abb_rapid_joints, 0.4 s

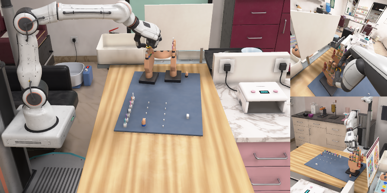R joints -17 -1 96 7 53 -15, 598 270 203, -5 35 -94, 97 25 4, 8, tips 25 45 155, 26 83 157, 9 64 89, -14 61 79, -31 59 72. Torso joints 303. Base. Camera 714 -1308 823, -8 86 -50, 100 8 -2
MoveAbsJ [-16.5,-1.2,95.7,7.2,53.3,-15.0], vmax, fine, tool0;
g_MoveTo 7.5;
Set_thumb [24.8,44.7,154.9];
Set_index [26.1,82.8,156.9];
Set_middle [9.1,64.2,88.8];
Set_ring [-14.1,61.4,79.5];
Set_little [-31.3,59.4,72.1];
Set_torso [302.9];
Set_base [0.0,0.0,0.0];

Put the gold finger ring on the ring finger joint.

MoveAbsJ [-16.6,-1.4,98.2,8.4,50.4,-15.3], vmax, fine, tool0;
g_MoveTo 0.0;
Set_thumb [26.9,61.6,146.9];
Set_index [28.6,67.9,148.9];
Set_middle [9.1,63.4,89.4];
Set_ring [-14.3,61.8,79.3];
Set_little [-30.7,59.4,72.0];
Set_base [0.1,0.1,0.0];
